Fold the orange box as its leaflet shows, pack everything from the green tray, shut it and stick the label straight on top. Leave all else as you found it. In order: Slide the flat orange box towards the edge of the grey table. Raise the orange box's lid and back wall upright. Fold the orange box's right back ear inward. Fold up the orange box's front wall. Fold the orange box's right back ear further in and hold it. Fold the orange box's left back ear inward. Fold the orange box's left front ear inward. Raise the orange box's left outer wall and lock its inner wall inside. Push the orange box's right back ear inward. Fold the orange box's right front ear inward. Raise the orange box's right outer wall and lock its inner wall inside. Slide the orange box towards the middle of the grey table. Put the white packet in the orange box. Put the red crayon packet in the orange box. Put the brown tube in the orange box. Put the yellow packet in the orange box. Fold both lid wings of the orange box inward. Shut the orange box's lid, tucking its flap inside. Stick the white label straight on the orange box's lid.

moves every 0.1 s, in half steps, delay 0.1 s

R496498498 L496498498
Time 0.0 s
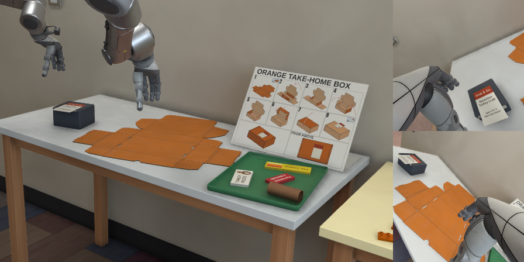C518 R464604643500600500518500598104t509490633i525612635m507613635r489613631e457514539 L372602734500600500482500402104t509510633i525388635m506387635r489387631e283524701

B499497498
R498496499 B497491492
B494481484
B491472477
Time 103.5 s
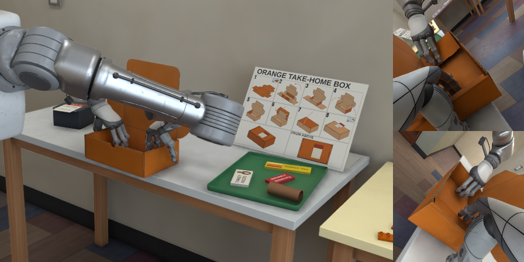C518 R481646640517596524424497565087t512509634i525613634m506612635r489597631e516583530 L432652671499600509417494555065t512490634i525408636m506408636r488408632e330575675

R512508512493482496500t502510500r499503500
R505508507495492497500t501509500
R501510503496498498500t500503500i499498501m500499500r500505500
R500510500497500496500t499501499i499494502m500497500r500506500
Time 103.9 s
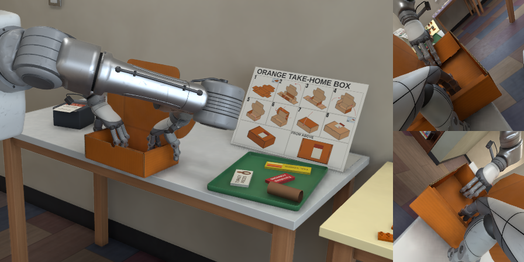C518 R483647643516596522417501556076t514521634i525615634m506612635r489602631e517576537 L432652671499600509417494555065t512490634i525408635m506408636r488408632e330575675

R500508500497502496500t499500499
Rt499502499i500494502m500496500r500499500
Rt499502500r500498500
Rt499502500i500496501m500498500 Li501496501
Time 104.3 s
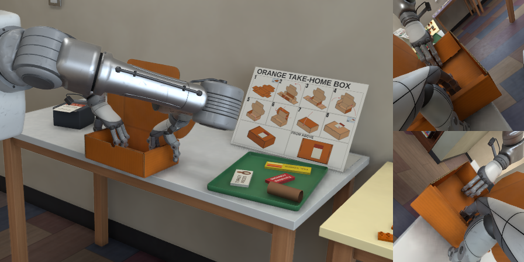C518 R483648643518596521418503557070t514522633i525610636m506607635r489605631e516577538 L432652671499600509417494555065t512490634i525408635m506408636r488408632e330575675

Rt499502500i500496501m500498500r500498500
Ri500502499m500496500r500495500
Rt503517500m500483500r500482500
Rt503520500i500500499m501486501r499484501
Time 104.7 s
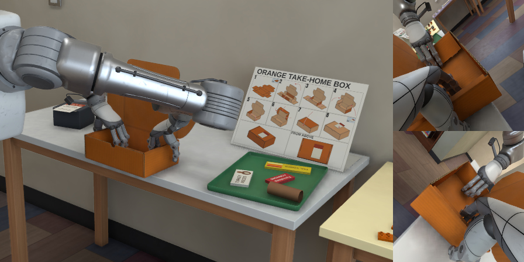C518 R483648643518596521418503557063t515528634i525611635m506603635r489596631e516577538 L432652671499600509417494555065t512490634i525408636m506408636r488408632e330575675

Ri501486503m501485501r498482499
Rt501506500i503481503m500482497r497482497
Rt502509498i504480502m500482496r497482496
Rt503515495i501481500m499483495r499483495
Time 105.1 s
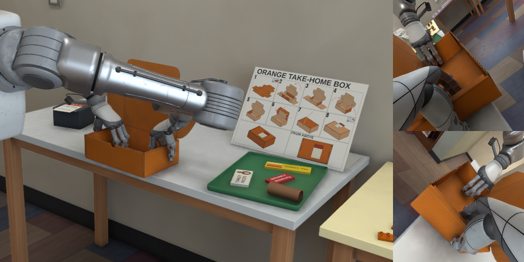C518 R483648643518596521418503557034t517540635i528595638m507584634r485578630e516577538 L432652671499600509417494555065t512490634i525408636m506408636r488408632e330575675

Rt503516495i499481499m499483494r502484494
Ri497482497m499484493r504484494
Rt503516494i497482496m499484493r504485493 Li502496500
Ri497482496m500484493r503485493
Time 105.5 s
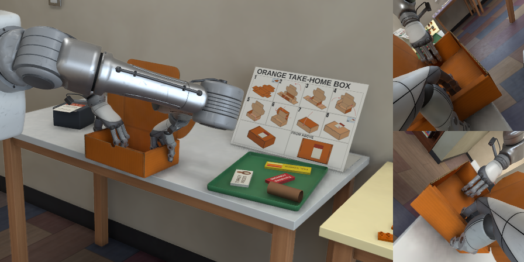C518 R483648643518596521418503556018t517540635i527576637m506572630r487568627e516577538 L432652671499600509417494555065t512490634i525408636m506408636r488408632e330575675

Rt504518494i497482495m500485492r502485492
hold
hold
Li501496501
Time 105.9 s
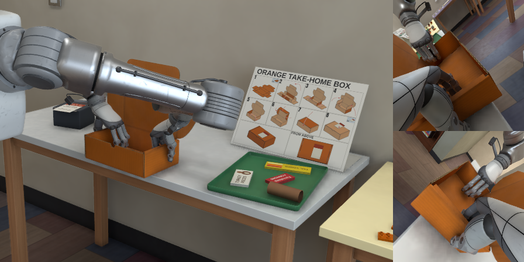C518 R484648643518596520418504557005t517541635i525562634m506561626r490560623e516577538 L432652671499600509417494555065t512490634i525408635m506408636r488408632e330575675

hold
R498500499
hold
Li500497500
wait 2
R498506495517500493500t499496500i500503502m500502508r500505508
R499510488532498485500t499495500m500501509r498505509 Li501497501
R500514487540496482500t499495500i500503502m500501508r499505507
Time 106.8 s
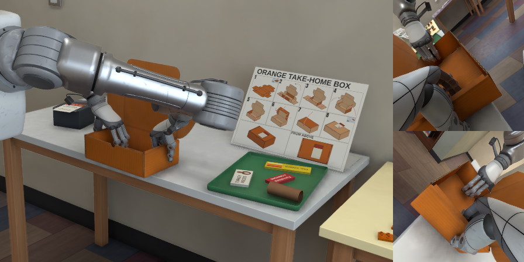C518 R483648643520595524418503557006t517540635i525562634m506561628r490560625e516578536 L432652671499600509417494555065t512490634i525408635m506408636r488408632e330575675

R501514489543496481500t500498500m501502506r499502502
R498514490540496482500r500500499
R497512492537496485500i500499499 Li501497501
R498512495527498487500t500501500i500498499m500499499
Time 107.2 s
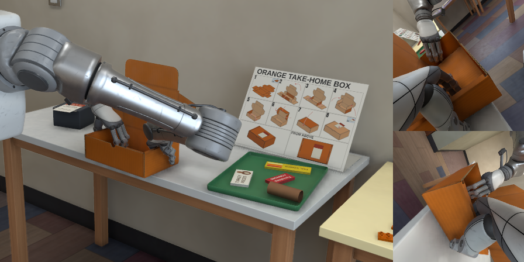C518 R483651641531580552416497554014t516536635i525566636m507566639r489565631e512594520 L432652671499600509417494555065t512490634i525408635m506408636r488408632e330575675

R499512497519498489500m499499497
R500516496513500491500
R502520496512500490500m500500498
R503522495
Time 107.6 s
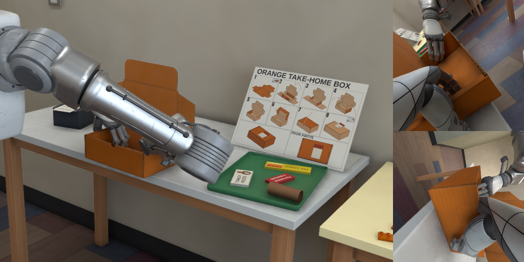C518 R483650642534572560415496553012t516537635i525564635m506564636r489565631e509599516 L432652671499600509417494555066t512490634i525407635m506408636r488408632e330575675

hold
Li501499501
hold
R504518497t500499500i500501500m500501500r500501500 Li501500501m500502500r500501500
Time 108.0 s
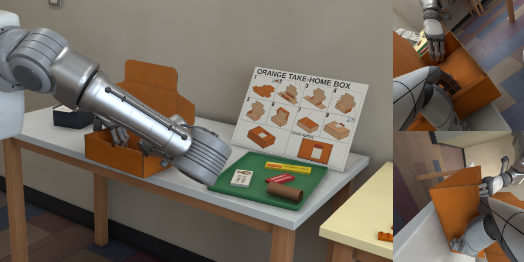C518 R483651641535572560416496553012t516537635i525564635m507564635r489565631e509600516 L432652671499600509417494555065t512490634i525408636m506408636r488408632e330575675

R504512497504500497500t499496500i500504500m500504500r500504500 L495516502t501497500i500504500m500505500r500505500
R505504498497500501500 L494510504t501494500i500508500m500509500r500508500
R504498500491500504500 L493504510507504499500t502491500i500511500m500510500r500510500
R504494502486500511500 L491498518508508488500t502490500m500511500r500511500
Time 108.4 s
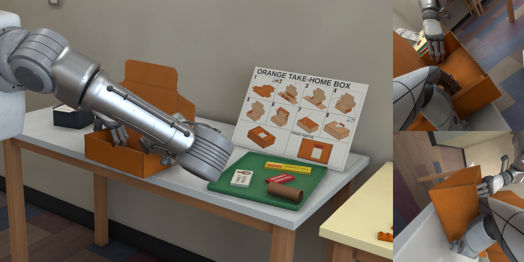C518 R483651641533575557416496554019t516533635i525568635m507568635r489568631e510598517 L432652671499600509417494555058t513485634i525408636m506416636r488415632e330575676

R501492503479498514500 L488492528508514479500t502490500i500511500m500510500r500511500
R500492504476498517500 L490486529506516474500t502490500i500509500m500511500r500511499
R499494502483500512500 L494488517505510480500t502490500i500509500m500506500r500506499
Lt501494500i500510500m500506500r500505500
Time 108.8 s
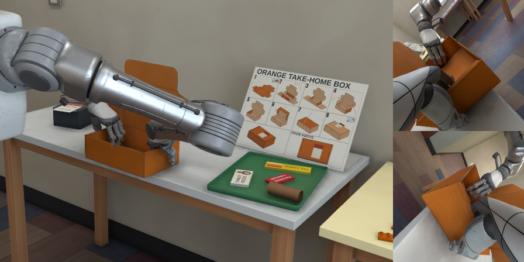C518 R483650642525586545416496554020t516533635i525568635m507568635r489569631e515586524 L431651676515598513422504563031t515473635i525422636m506429636r488429631e324576675

Lt501496500
L501500498500500500500t501496500i500506500
Lt501493498i499505499m500502499
L498500499t500499500i500503500m500500499
